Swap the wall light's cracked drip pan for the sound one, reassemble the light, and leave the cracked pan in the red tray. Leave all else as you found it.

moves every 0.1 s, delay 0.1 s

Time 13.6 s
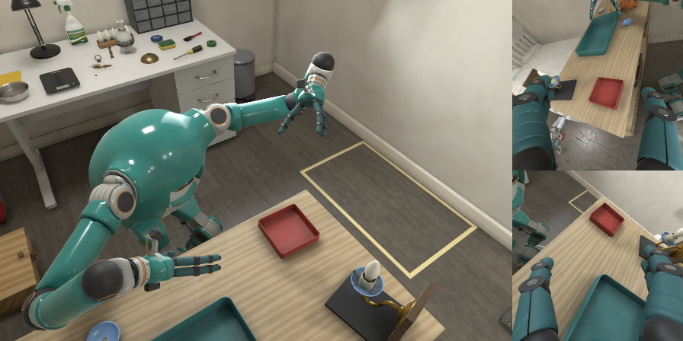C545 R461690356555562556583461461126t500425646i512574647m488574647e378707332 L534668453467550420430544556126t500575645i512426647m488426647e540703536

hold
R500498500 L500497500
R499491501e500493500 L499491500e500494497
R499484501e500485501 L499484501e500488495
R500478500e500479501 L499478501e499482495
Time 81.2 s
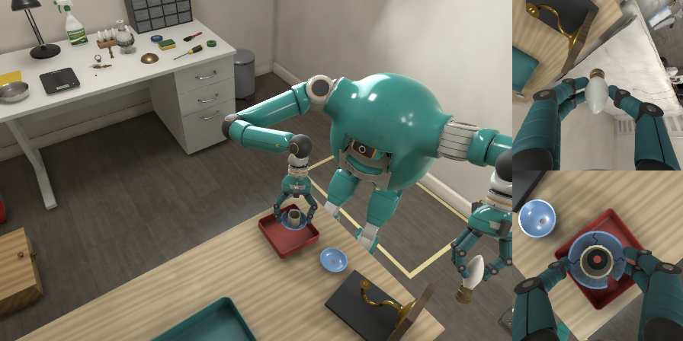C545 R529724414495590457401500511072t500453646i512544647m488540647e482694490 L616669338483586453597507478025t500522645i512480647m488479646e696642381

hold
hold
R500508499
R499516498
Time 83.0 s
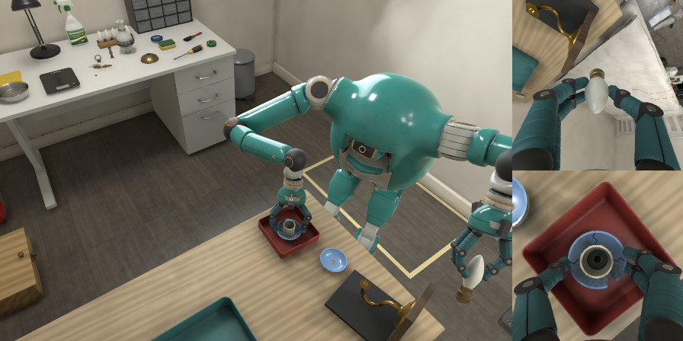C545 R527738413494591458401499512073t500452646i512544647m488540646e483702493 L616669338483586453597507478025t500522645i512480647m488479646e696642381

Rt500497500i500504500m500504500
Rt500496500i500505500m500505500
Rt500493500i500507500m500515500
Rt500495500m500517500
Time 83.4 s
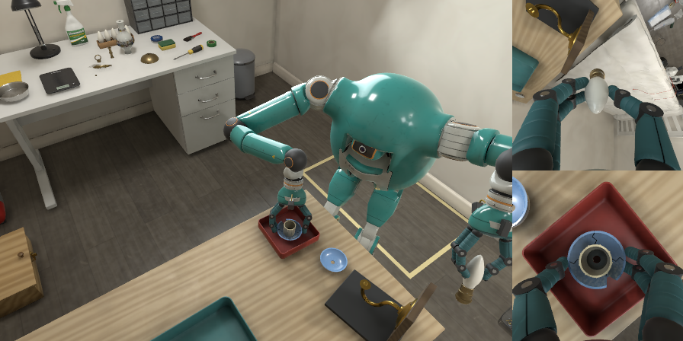C545 R527738413495591458401500512080t500448646i512548647m488541646e483702493 L616669338483586453597507478025t500522645i512480647m488479646e696642381

Rt500499500m500517500
Rm500512500
hold
Rm500503500
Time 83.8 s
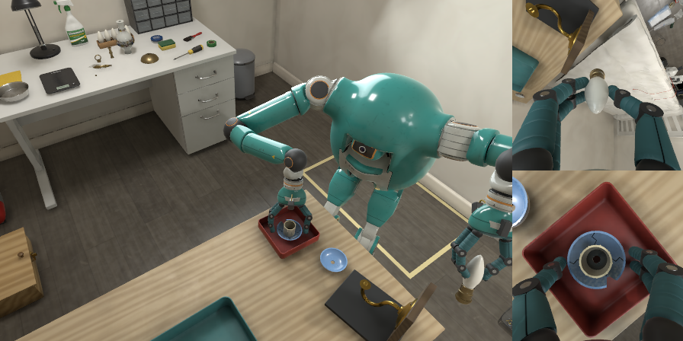C545 R527739413495591458401500512093t500446646i512552647m488560646e483702493 L616669338483586453597507478025t500522645i512480647m488479646e696642381

Rm500500499
Rm500498500
Rm500497500
Rm500496501
R500499500m500495501
R500490500m500494501
R500478500m500494501e497486495
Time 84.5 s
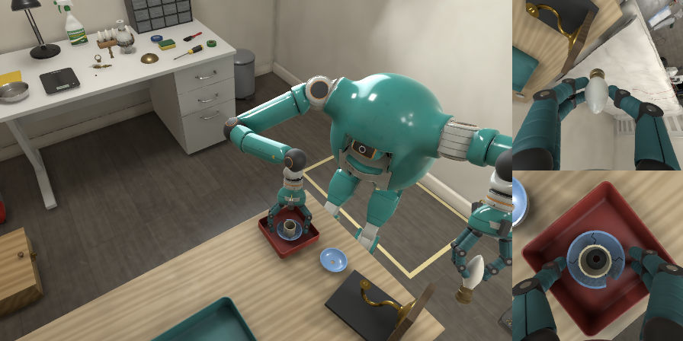C545 R527737413495591458401500512091t500446646i512552647m488556647e483701493 L616669338483586453597507478025t500522645i512480647m488479646e696642381

R501465499m500497500e496479490
R504458496e498477483 Lt500484494i500513495
R515463487500498500500
R527474478500495500500
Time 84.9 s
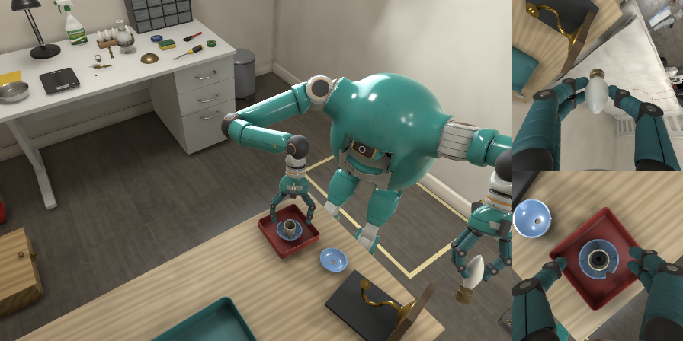C545 R530721410496590458401500511090t500446646i512552647m488553647e483693485 L616669338483586453597507478025t500522646i512480647m488479646e696642380

R534492472500493500500
R537507469500492500500
R538515468500491500500
R537516469499491500500
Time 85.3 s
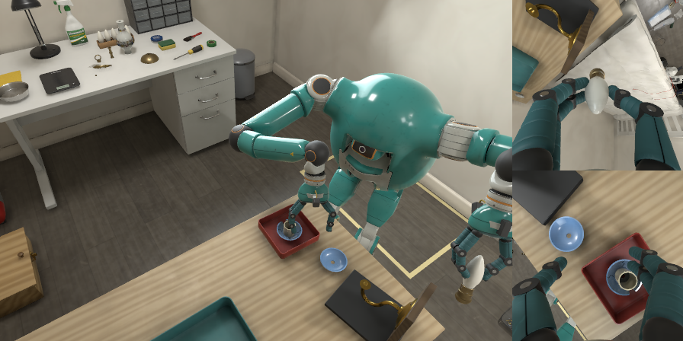C545 R546722397501591458400500499090t500446646i512552647m488553647e493694467 L616669338483586453597507478025t500522646i512480646m488479646e696642380

R533514473499492500500e521505475
R527511478499493499500e518502480
R519509484500495499500
R513506490500497500500
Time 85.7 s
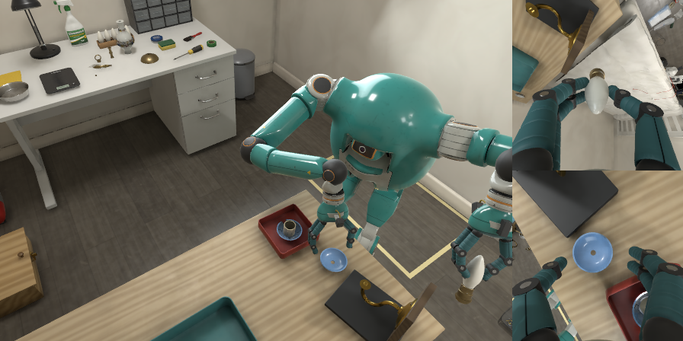C545 R558727387506591459401501489090t500446646i512552647m488553647e501696458 L616670338483586453597507478025t500522646i512480646m488479646e696642380

R507502495499498500500
hold
R500500500
R500500500
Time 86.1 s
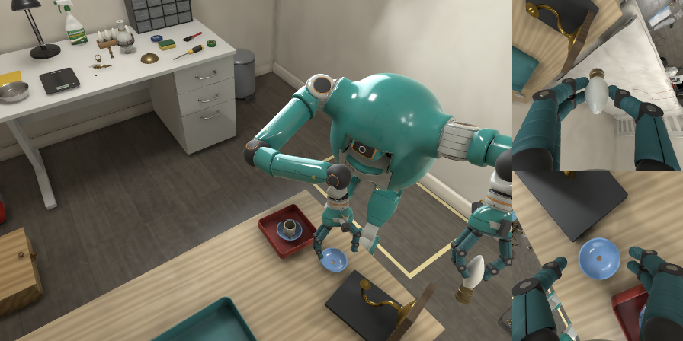C545 R560728386506591458401501487090t500446646i512552647m488553647e502696457 L616669338483586453597507478025t500522646i512480646m488479646e696642380

R500502500t500496500i500505500m500505500
R500509500t500494500i500507500m500506500
R500517500m500506500
R500521500
